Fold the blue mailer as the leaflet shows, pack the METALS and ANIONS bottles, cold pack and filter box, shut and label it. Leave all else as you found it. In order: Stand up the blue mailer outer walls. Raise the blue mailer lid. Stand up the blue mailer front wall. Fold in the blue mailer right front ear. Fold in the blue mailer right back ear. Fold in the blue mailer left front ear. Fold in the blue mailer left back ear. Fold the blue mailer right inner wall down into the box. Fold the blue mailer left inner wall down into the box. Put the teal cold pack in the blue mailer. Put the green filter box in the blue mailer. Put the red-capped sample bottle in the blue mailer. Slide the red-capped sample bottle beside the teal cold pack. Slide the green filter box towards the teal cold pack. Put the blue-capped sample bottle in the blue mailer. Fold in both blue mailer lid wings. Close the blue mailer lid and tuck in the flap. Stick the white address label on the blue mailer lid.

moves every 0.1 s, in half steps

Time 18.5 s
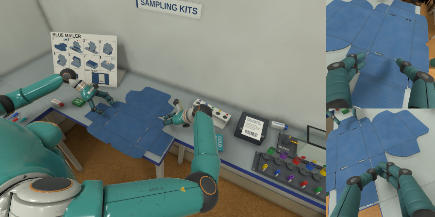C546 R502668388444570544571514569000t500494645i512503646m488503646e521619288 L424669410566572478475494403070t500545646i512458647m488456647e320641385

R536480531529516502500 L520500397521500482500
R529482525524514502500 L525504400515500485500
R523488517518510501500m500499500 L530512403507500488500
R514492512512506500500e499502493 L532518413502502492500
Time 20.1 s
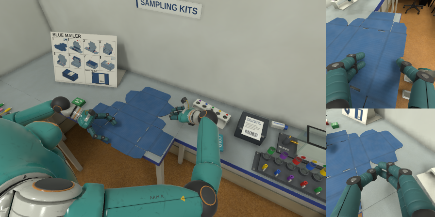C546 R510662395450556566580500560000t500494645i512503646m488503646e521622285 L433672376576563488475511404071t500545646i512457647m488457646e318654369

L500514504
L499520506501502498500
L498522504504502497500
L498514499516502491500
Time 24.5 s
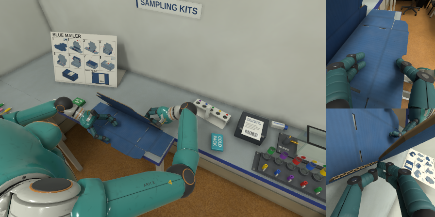C546 R478669392425558532450419530000t500497643i512501645m488501645e510631299 L434675377576563484473508404070t500544645i512457647m488458647e318654370

R477516483501508485500t500497501i500502501m500502501 Lm500498501
R477518483500508484500i500502501
R479518484499508486500i500501501 Lm500498501
R478520486496504491500t500499500 Lm500497501
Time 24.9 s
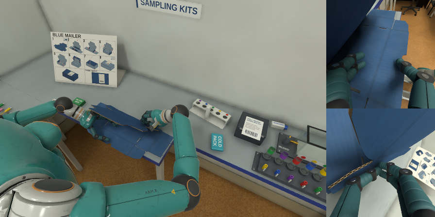C546 R475671389434565537443424531000t500495644i512502645m488503646e513632292 L434675377576563484473508404070t500544645i512457647m488458647e318654370

R479524488495502493500
R481526489t500502499i500498500m500498499
R484526491 Lm500496501
R490520497494498503500m500498499
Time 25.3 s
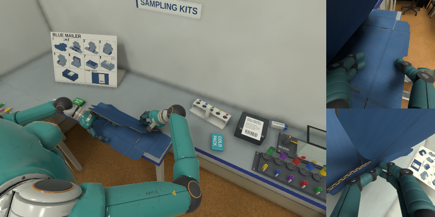C546 R474671388437568538440427533000t500495643i512503644m488502646e513631292 L434675377576562484473508404070t500544645i512457647m488458646e317654369

R495512502493496508500
R502504508497494510500m500497499 Lm500495502
R508498514499494511500t500502500i500497500
R515496518499494511500
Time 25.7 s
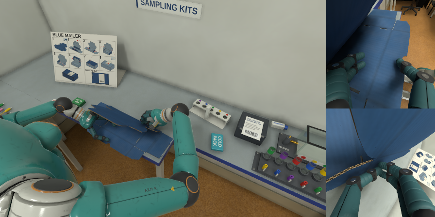C546 R475671389431565533444424532000t500495644i512503645m488502646e512631296 L433675377576563484473508404070t500544645i512457647m488457646e318654370

R519494520497494510500i500496499
R522496521496494507500t500503499
R522498521495494504500t500504498m500497498 Lm500494501
R523500520496494503500t500505498i500495498m500496498
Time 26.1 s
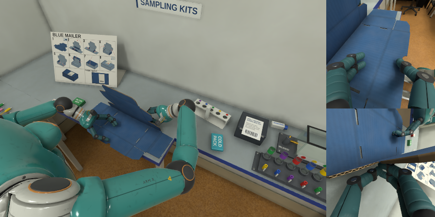C546 R479670393426561528446421531000t500495644i512502646m488502646e510629304 L433675377576563484473508404070t500544645i512457647m488458646e318654370

R522500519495494502500t500506498m500495498
R523502517495494502500t500500501i500499500m500499500
R522506514496494500500m500499500 Lm500493502
R525508509496496500500t500499500i500501500m500501500
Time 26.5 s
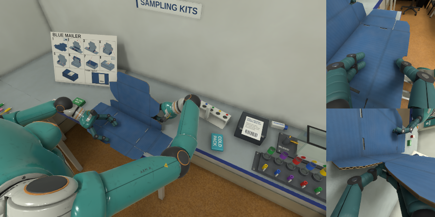C546 R484669397424561523446422531000t500495645i512503646m488502646e506625313 L433675377576563484473508404070t500544645i512457647m488458646e318654370

R528508506496498498500
R533508502
R536508497497500496500t500501499i500499499m500499499
R546506491495502488500 Lm500492501
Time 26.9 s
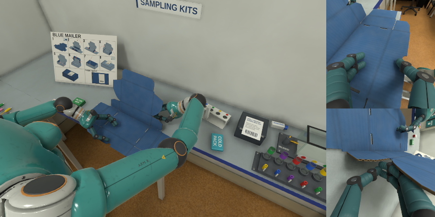C546 R490671397425562521445423531000t500495644i512503646m488503646e505621318 L433675377576563484473508404070t500544645i512457647m488458647e318654370

R559502484494506481500
R564498476493512476500i500499500
R559494466490518472500e552486435
R535488453488526480500 Lm500491501
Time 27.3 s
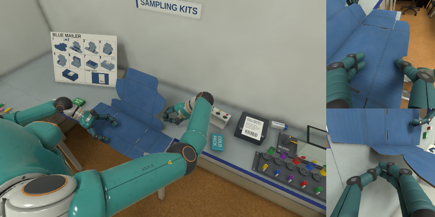C546 R504670391440576522435436541000t500495644i512503646m488503646e513618309 L433675377576563484473508404070t500544645i512457647m488457647e318654370

R508484440488536493500
R487482432486544501500
R477478430485544506500
R476482444489536508500
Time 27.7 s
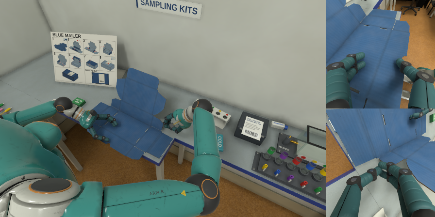C546 R504667378449581530447443562000t500495644i512503646m488503646e522618284 L433675377576563484473508404070t500544645i512457647m488457647e318654370

R482490463493526505500
R489496483495514504500
R497500496 Lm500491501
hold
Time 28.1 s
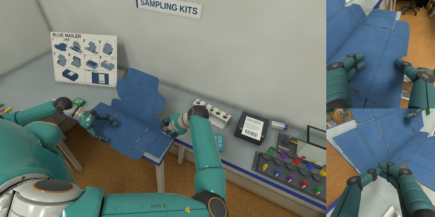C546 R500664371452581535460445573000t500495644i512503646m488503646e524616276 L433675377576563484473508404070t500544645i512457647m488457647e318654370

hold
hold
hold
R503502504
R504502505
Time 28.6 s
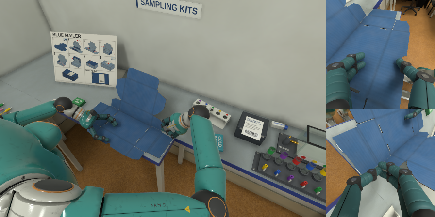C546 R500664371452580535460445573000t500495644i512503646m488503646e524616277 L433675377576563484473508404070t500544645i512457647m488457647e318654370

hold
hold
hold
R487502495498506504500t500497500i500502500m500503500 L501510503494502506500
R471504486496514507500t500483503i500516503m500517503 L501498503496506507500
